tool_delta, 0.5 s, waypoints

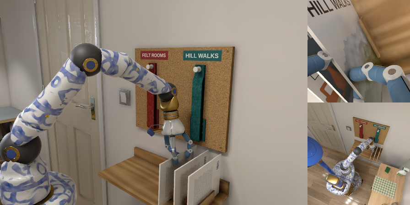R 91 388 818, 15 98 -14, 20 11 97, 43, tips 0 -41 147, -5 -2 132, -37 21 147. Base. Camera 554, 0 21 98, 100 0 0

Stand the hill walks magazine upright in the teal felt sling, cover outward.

R515467422510495490508t500498499i490493489m503498498 B500500500
